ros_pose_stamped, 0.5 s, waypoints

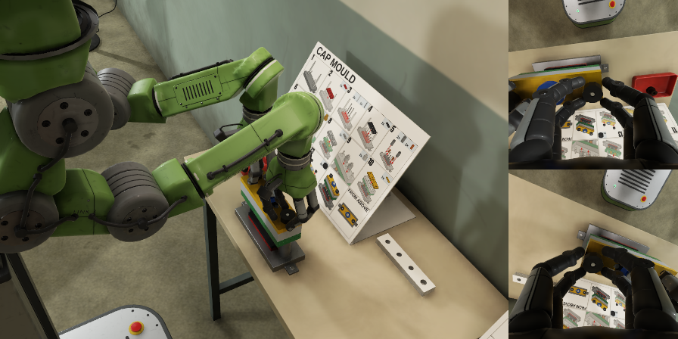R 445 -198 141, 0 0 -100, -35 94 0, 23, tips 18 -19 146, 18 20 146, -18 20 146, -18 -20 147. L 450 -57 143, 0 0 -100, 17 99 0, 24, tips 18 20 147, 18 -20 147, -18 -19 146, -18 19 147. Base. Camera 35 -767 920, 37 63 -68, 87 -48 2
right_pose: {position: {x: 0.4447, y: -0.1976, z: 0.1406}, orientation: {x: 0.177, y: -0.984, z: -0.002, w: 0.002}}
right_gripper: {position: 0.0234}
right_thumb: {thumb_x: 0.0183, thumb_y: -0.0193, thumb_z: 0.1464}
right_index: {index_x: 0.0184, index_y: 0.0201, index_z: 0.1464}
right_middle: {middle_x: -0.0184, middle_y: 0.0196, middle_z: 0.1461}
right_ring: {ring_x: -0.0184, ring_y: -0.0197, ring_z: 0.1469}
left_pose: {position: {x: 0.4497, y: -0.0572, z: 0.1428}, orientation: {x: 0.085, y: 0.996, z: 0.001, w: 0.000}}
left_gripper: {position: 0.0236}
left_thumb: {thumb_x: 0.0184, thumb_y: 0.0198, thumb_z: 0.1467}
left_index: {index_x: 0.0184, index_y: -0.0198, index_z: 0.1465}
left_middle: {middle_x: -0.0184, middle_y: -0.0194, middle_z: 0.1464}
left_ring: {ring_x: -0.0184, ring_y: 0.0193, ring_z: 0.1466}
base: {forward: 0.0000, left: 0.0000, turn_left: 0.000}

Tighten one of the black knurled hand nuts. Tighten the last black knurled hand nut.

right_pose: {position: {x: 0.4444, y: -0.1976, z: 0.1416}, orientation: {x: 0.686, y: -0.728, z: -0.001, w: 0.001}}
right_thumb: {thumb_x: 0.0188, thumb_y: -0.0198, thumb_z: 0.1464}
right_index: {index_x: 0.0184, index_y: 0.0200, index_z: 0.1464}
right_middle: {middle_x: -0.0184, middle_y: 0.0194, middle_z: 0.1461}
right_ring: {ring_x: -0.0184, ring_y: -0.0196, ring_z: 0.1469}
left_pose: {position: {x: 0.4499, y: -0.0568, z: 0.1426}, orientation: {x: -0.472, y: 0.882, z: 0.001, w: -0.001}}
left_gripper: {position: 0.0238}
left_thumb: {thumb_x: 0.0185, thumb_y: 0.0199, thumb_z: 0.1468}
left_index: {index_x: 0.0184, index_y: -0.0198, index_z: 0.1466}
left_middle: {middle_x: -0.0184, middle_y: -0.0193, middle_z: 0.1464}
left_ring: {ring_x: -0.0184, ring_y: 0.0192, ring_z: 0.1467}
